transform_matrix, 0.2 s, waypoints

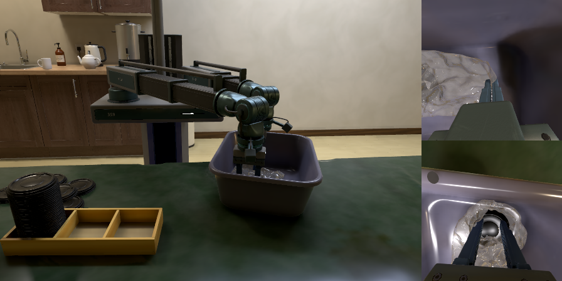R 719 291 29, 0 1 -100, -30 -95 -1, 34. L 547 358 29, -2 -5 -100, -95 31 0, 2. Camera 1358 133 426, -93 8 -35, 8 100 1
right matrix: 0.954 -0.298 -0.002 0.719 -0.298 -0.954 0.007 0.291 -0.004 -0.006 -1.000 0.029; gripper: 0.034
left matrix: -0.308 -0.951 -0.016 0.547 -0.950 0.308 -0.050 0.358 0.053 0.000 -0.999 0.029; gripper: 0.002

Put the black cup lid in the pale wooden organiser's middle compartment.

right matrix: 0.955 -0.297 -0.003 0.719 -0.297 -0.955 0.007 0.291 -0.005 -0.006 -1.000 0.029
left matrix: -0.306 -0.951 -0.033 0.530 -0.947 0.308 -0.093 0.363 0.098 0.002 -0.995 0.030; gripper: 0.000
